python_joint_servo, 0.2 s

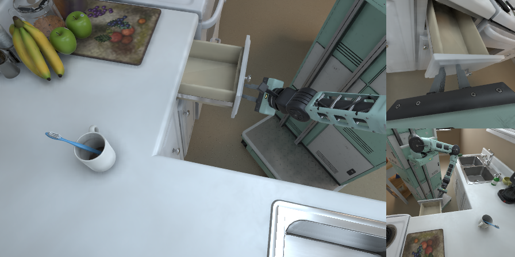R joints -63 102 -27 116 128 -9 -34, 487 -200 113, 14 -80 -58, -62 -52 58, 26. Torso joints 922. Camera 916 135 861, -23 -38 -90, -84 54 -1
arm.servo_j([-1.091, 1.779, -0.472, 2.020, 2.240, -0.156, -0.585])
arm.gripper.move(0.026)
torso.move(0.922)

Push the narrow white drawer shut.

arm.servo_j([-1.010, 1.826, -0.571, 1.974, 2.182, -0.097, -0.600])
